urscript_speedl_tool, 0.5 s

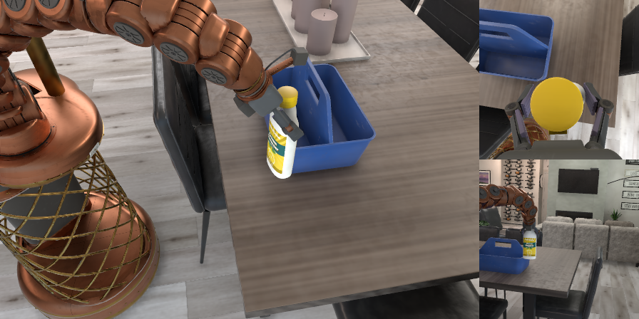R 96 479 544, 55 81 20, 34 0 -94, 78. Camera 753, 0 74 67, 100 0 0

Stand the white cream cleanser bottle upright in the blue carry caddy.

speedl(in_tool([0.125, -0.164, 0.066, -0.02, -0.01, 0.03]), a=5)
rq_move(73)
